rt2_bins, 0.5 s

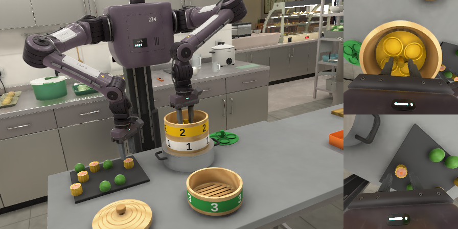R 339 -200 74, 0 0 -100, 64 -77 0, 48. L 390 46 172, 0 0 -100, 16 -99 0, 40. Base. Camera 1375 -389 584, -88 34 -33, 38 92 -8

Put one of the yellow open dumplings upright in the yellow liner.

0 129 128 100 128 128 128 144 128 128 128 128 128 128 161 128 128 128
